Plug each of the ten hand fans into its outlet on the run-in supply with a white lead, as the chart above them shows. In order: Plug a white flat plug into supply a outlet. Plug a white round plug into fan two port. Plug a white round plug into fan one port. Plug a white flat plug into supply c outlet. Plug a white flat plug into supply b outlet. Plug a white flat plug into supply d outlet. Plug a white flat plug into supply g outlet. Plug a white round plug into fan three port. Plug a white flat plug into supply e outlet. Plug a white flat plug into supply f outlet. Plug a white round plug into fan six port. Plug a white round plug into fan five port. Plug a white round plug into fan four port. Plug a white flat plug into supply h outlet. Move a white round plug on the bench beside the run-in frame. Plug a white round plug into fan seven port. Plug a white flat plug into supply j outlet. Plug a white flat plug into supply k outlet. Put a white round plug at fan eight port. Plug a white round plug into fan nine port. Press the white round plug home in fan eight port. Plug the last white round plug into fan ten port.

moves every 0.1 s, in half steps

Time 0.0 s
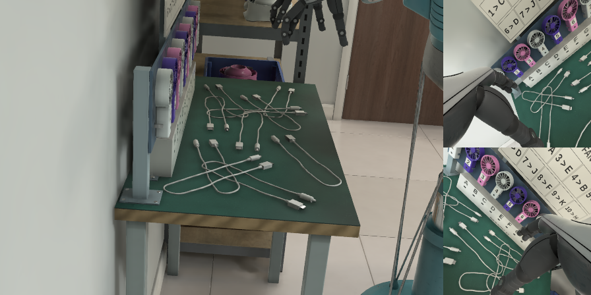C523 R555582649500600500400500500096t515488623i521606624m504606625e612562709 L553573571500600500600500501096t515512623i521394624m504394625e598541502

hold
Rm500498500
Ri498500500m500481499
Ri496500500m500456485
Ri495500500m501444462
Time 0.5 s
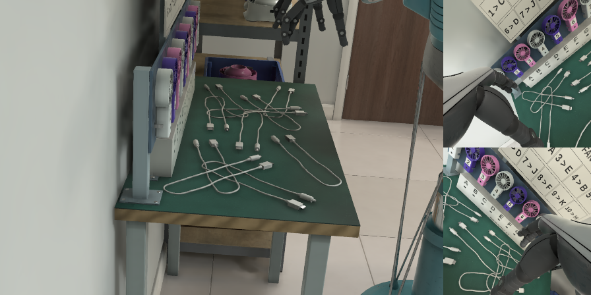C523 R555582649500600500400500500086t515488623i518605624m504574618e612562709 L553573571500600500600500501096t515512623i521394624m504394625e598541502

Rm502458456
Ri498500500m502481468
hold
Rm501498493
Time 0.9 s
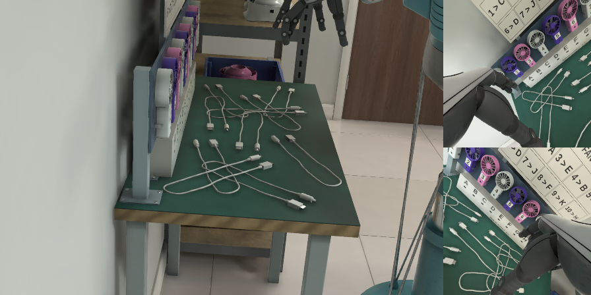C523 R555582649500600500400500500071t515488623i516605624m506544579e612562709 L553573571500600500600500500096t515512623i521394624m504394625e598541502

Rm500500495
Lm500502500
Li498500500m500519499
Li496500500m500544485
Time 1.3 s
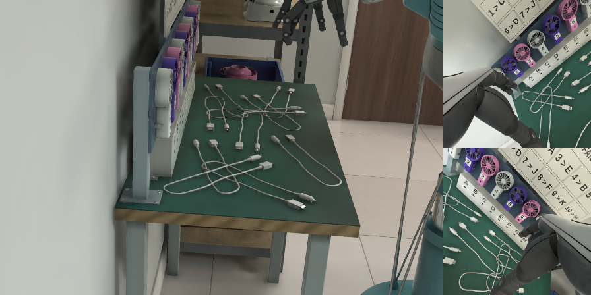C523 R555582649500600500400500500072t515488623i516605624m506544574e612562709 L553573571500600500600500500096t515512623i520394624m504405625e598541502

Li495500500m501556462
Lm502542456
Li498500500m502519468
hold
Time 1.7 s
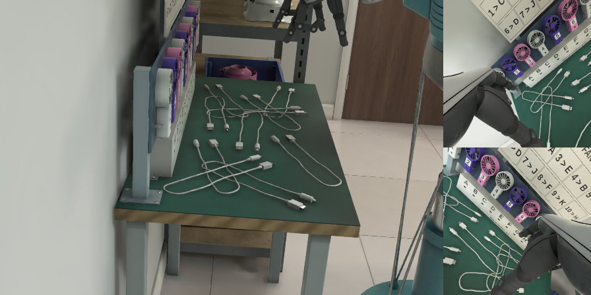C523 R555582649500600500400500500072t515488623i516605624m506544574e612562709 L553573571500600500600500501071t515512623i516396624m506456580e598541502

Lm500502493
Lm500500495
R500506500e501510496 L500506500e502514502
R500518500e504530491 L500518500e502542509
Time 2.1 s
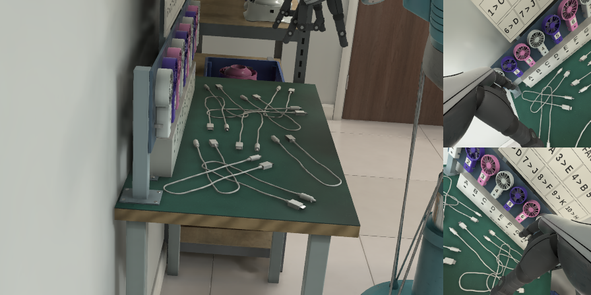C523 R555583649500600500400500500072t515488623i516605624m506544574e613562709 L554574571500600500600500501072t515512623i516395624m506456575e598542502

R500534500e503552486 L500534500e503568513
R498548500e505564485 L498548500e503580513
R498556500e507568485 L498556500e505584513
R500550500500500500500e505562489 L500550500e501576513
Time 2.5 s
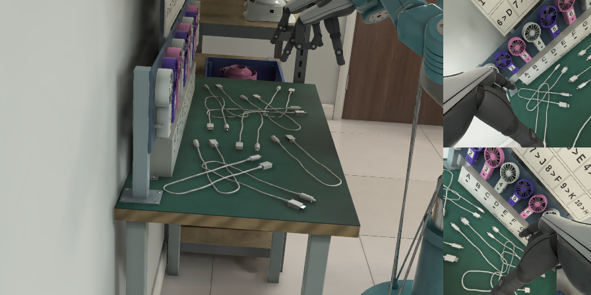C523 R555594649500600500400500500072t515488623i516605624m506544574e614575706 L553584571500600500600500500072t515512623i516394624m506456574e599558504

R502544500e500558490 L500544500e498568510
R500542500e498556491 L500544500e498566510
R500544500e498556489 L500544500e497566512
R500542500e498556489 L500542500e497566514
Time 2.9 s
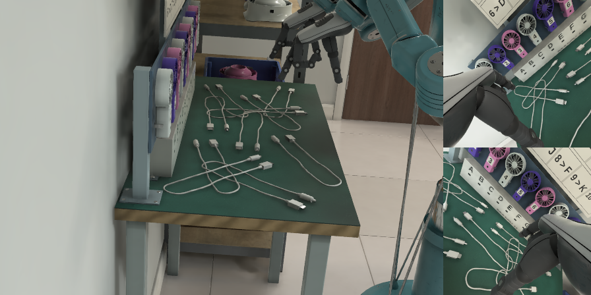C523 R555603649500600500400500500072t515488623i516605624m506544574e614588704 L553593571500600500600500500072t515512623i516394624m506456574e599573506

R500540500e499558487 L500540500e497568516
R500534500e495558485 L502534500e494568519
R500518500e492548482 L502518500e493556521
Re497526487 Le499532516
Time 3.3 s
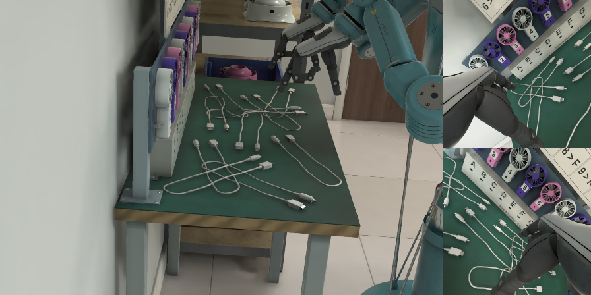C523 R555609649500600500400500500072t515488623i516605624m506544574e613599701 L554599571500600500600500500072t515512623i516394624m506456574e598587510

hold
L500500500
hold
hold
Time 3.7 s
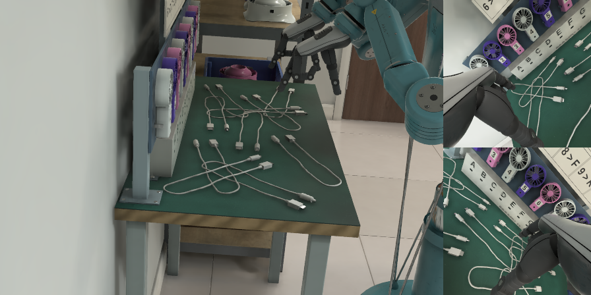C523 R555609649500600500400500500072t515488623i516605624m506544574e613600701 L553599571500600500600500500072t515512623i516394624m506456574e598588511

B501500503
B503498513
B507496527
B511494541
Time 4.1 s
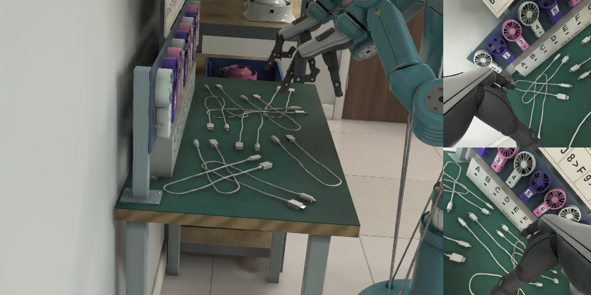C523 R551609644500600500400500494072t515488623i516605624m506544574e608600699 L554599565500600500600500506072t515512623i516394624m506456574e601588509

B514492553
B517491562
B518491568
B519491570
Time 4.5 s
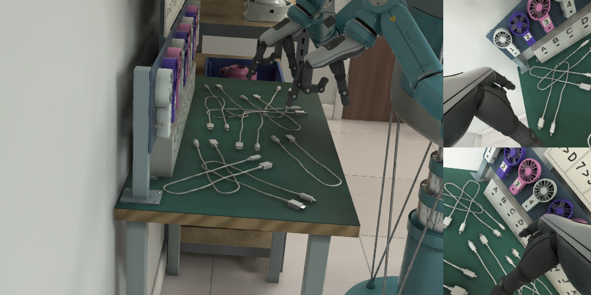C523 R538609625500600500403500474072t515488623i516605624m506544574e584600690 L556599548500600500597500526072t515512623i516394624m506456574e612588502

B518491568
B517491563
B514492554
B511494543
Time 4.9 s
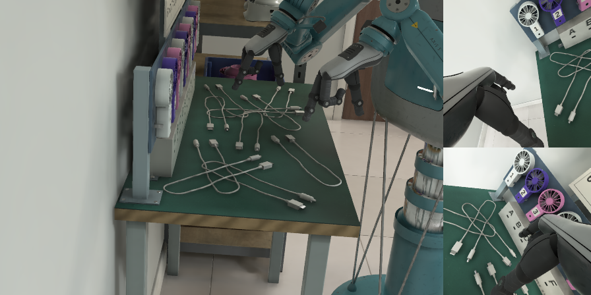C523 R529609606500600500409500459072t515488623i516605624m506544574e562600677 L560599534500600500591500541072t515512623i516394624m506456574e626588498

B508496530
B504498515
hold
hold
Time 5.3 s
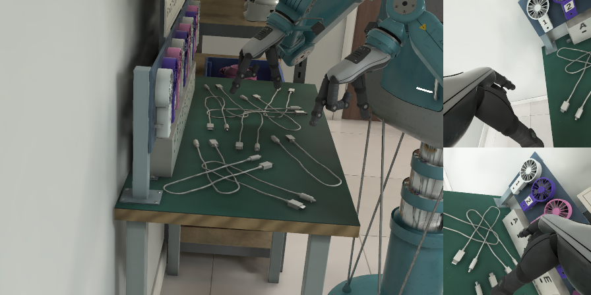C523 R528609600500600500411500453072t515488623i516605624m506544574e555600672 L563599529500600500588500547072t515512623i516394624m506456574e630588497

hold
hold
hold
R500504498502506500500t500506501i499494501 Lt500494501i500506501
R503510495506512501500t500511501i499489501 Lt500489501i500511501
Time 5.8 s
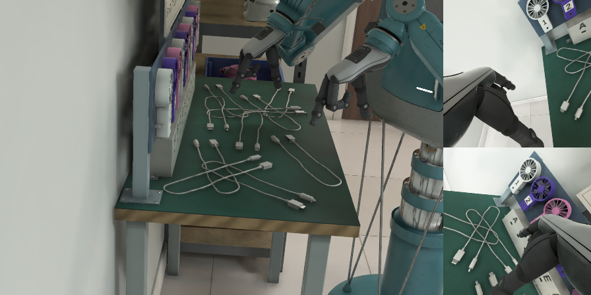C523 R528609600500600501411500455070t515489623i516604624m506544574e556600671 L563599529500600500589500547070t515511623i516396624m506456574e630588497

R505520489509522504500t500512501i500489501 Lt500489501i500511501
R505524487511528505500t500511499i500488495e498506461 Lt500489499i499512495
R507522485511528505500t500511494i500487488e471480473 Lt500489494i499514487
R509518479507522504500t500513486i501486483e426434490 Lt500488487i501514483
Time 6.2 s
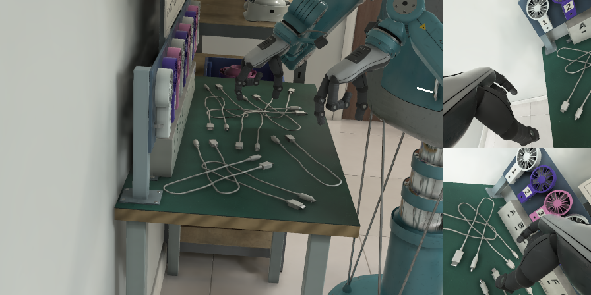C523 R529613597498600508404501472045t515505623i515586620m506544574e554600665 L563599529500600500589500547045t516496623i515415620m506456574e630588497

R505518487508522502500t500511484i501489487e395388495 Lt500489484i501511487
R503526495512528501500t500509488i501490494e397370475 Lt501491487i502510494
R503528495515534499500t501511494i501491499e423380448 Lt501489493i501510499
R504528491515536499500t502510498i501495500e452404430 Lt501490498i501505500
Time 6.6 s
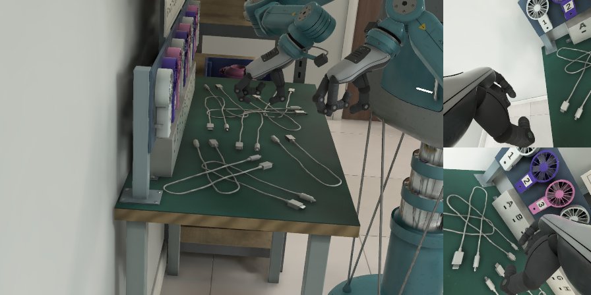C523 R530619595498599517400500491024t516518607i517572608m506544574e534576659 L563599529500600500589500547025t516482607i517429608m506456574e630588497

R505528489515536499500t501503499i501496499e474430425 Lt500495499i500504500
R503528486515536497500t500506497i501491496m500500498e488454426 Li500502500
R505528485515536497500t500499500i500499500m500499500e499470428
R505528485513534497500t500502500m500500501e506482434 Lt500499500
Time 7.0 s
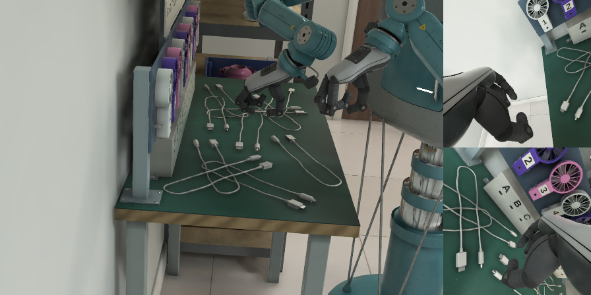C523 R531624593504596526401500515014t517525606i518565606m506544573e531565643 L563599529500600500589500547018t517477606i517432608m506456574e630588497

R505526485513534497500t500503500i500498500m500500499e511490439 Lt501496500
R505528485513534495500t500501500i500501500m500501500e517500442 Lt500498500i500503499m500500499
R506528483513534495500i500501500e520504445 Lt500499500i500501500m500501500
R507528485512534492500m500500501e522504447 Lt500498500i500502499m500500499
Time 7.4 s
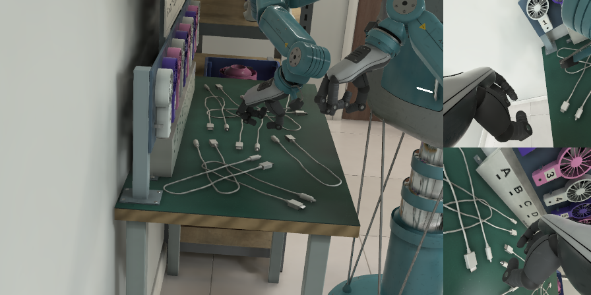C523 R533630590516593534409500542014t517526606i517567607m506544574e534564630 L563599529500600500589500547014t517474606i517434607m506457574e630588497

R507528485512534492500e523504450 Lt501499500i500499500m500500501
R505528485512534492500e526506448
R505528485512532492500e530510449
R503528484510532492500e535516454
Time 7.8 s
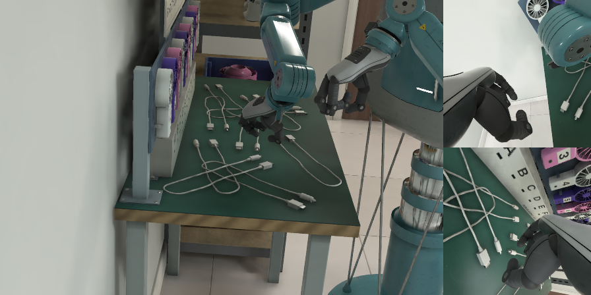C523 R535636587530588537423500564015t517526606i517568607m506544574e540566619 L563599529500600500589500547013t518473606i517433607m506457574e630588497

R503526484508532492500e540528460
R505522489506526493500
R503516495505516495500
R500508498502508498500
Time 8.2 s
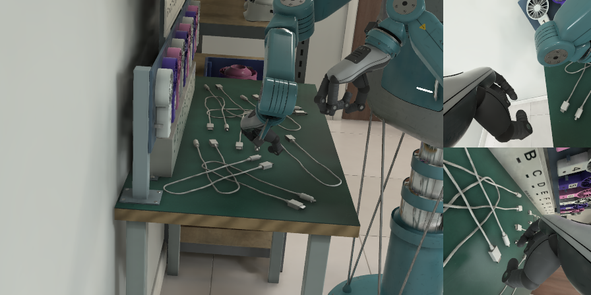C523 R536641584542584535436500577015t517526606i517568607m506544574e547570612 L563599529500600500589500547013t518473606i517433607m506457575e630588497

R500502498500502500500
hold
hold
R500510500
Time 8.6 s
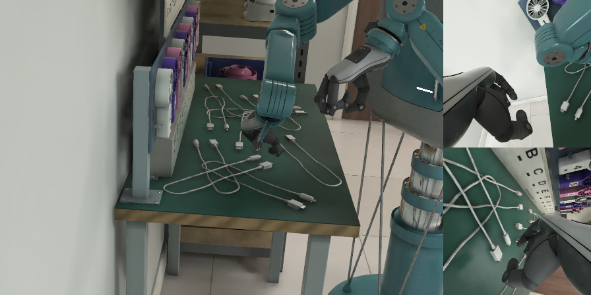C523 R536641584542584534437500578015t517526606i517568607m506544574e548571612 L563599529500600500589500547013t518473606i517433607m506457575e630588497

R500522500
R502534498
R503540497
R503536497
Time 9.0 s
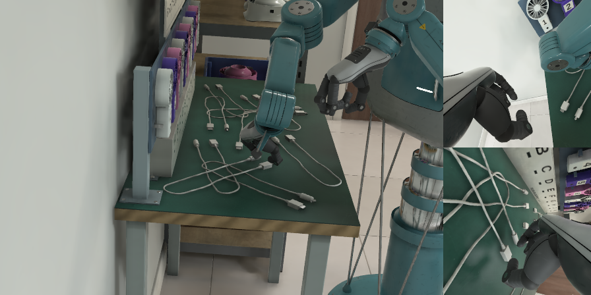C523 R536647584543584534437500578015t517526606i517568607m506544574e553574609 L563599529500600500589500547013t518473606i517433607m506457575e630588497

R502528498
R500520500
R500512500
R500506500
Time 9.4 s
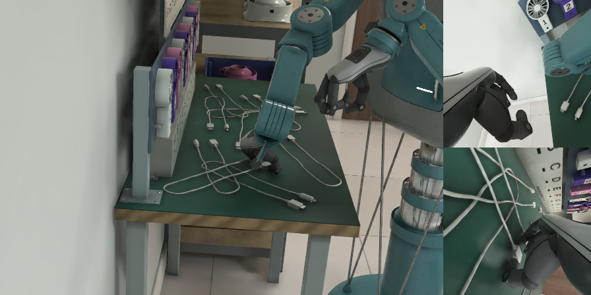C523 R537652583542584534437500578015t517526606i517568607m506544574e557576606 L563599529500600500589500547013t518473606i517433607m506457575e630588497

hold
Ri500500501
Rt501502501i500498501
Rt501505501i501496501
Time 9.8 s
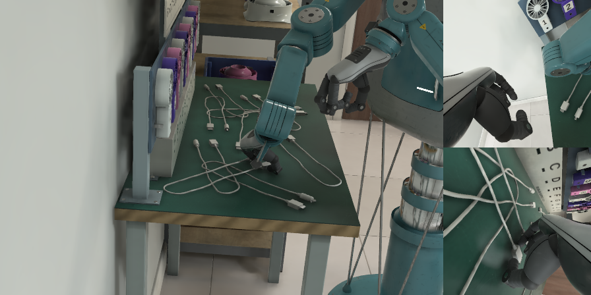C523 R537652583542584534437500578014t517526606i517568607m506544574e557576606 L563599529500600500589500547013t518473606i517433607m506457575e630588497

Rt501505500
Ri501495500
Ri500495500
Rt500501500
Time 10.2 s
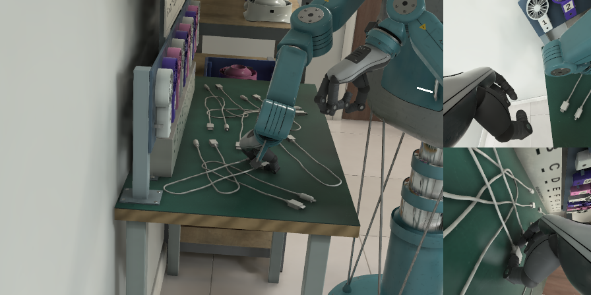C523 R536652584542584534437499578008t517531606i518564607m506544574e557576606 L563599529500600500589500547013t518473606i517433607m506457575e630588497

Rt500501500i500495500
Rt500502500
Rt500503500i500495500
Rt500499500i500499500
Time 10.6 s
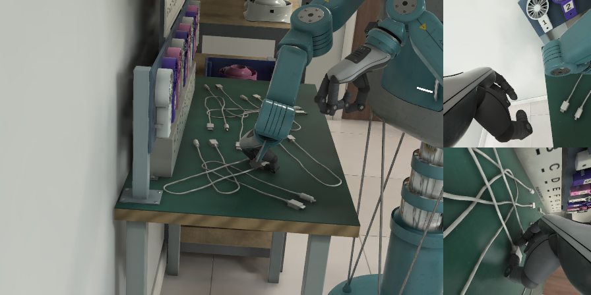C523 R536652584542584534437499578005t517532606i518561608m506544574e557576606 L563599529500600500589500547013t518473606i517433607m506457575e630588497

Rt501507496i501492496m500500499
Rt502515492i503485492m500500497
R502502498t503521488i504480488
R502492498m500500497
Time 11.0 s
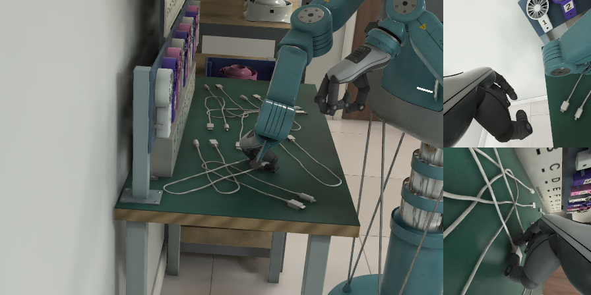C523 R536652583542584534437500578004t517533606i518561607m506544571e557576606 L563599529500600500589500547013t518473606i517433607m506457575e630588497

R502482498t503521487i504479487m500500497
R498470500500496500500t503520488i504480488m500500497
R496464501500490500500t502516491i503484490m500500497e470488524
R489468502500480498500t501512494i502487493m500500497
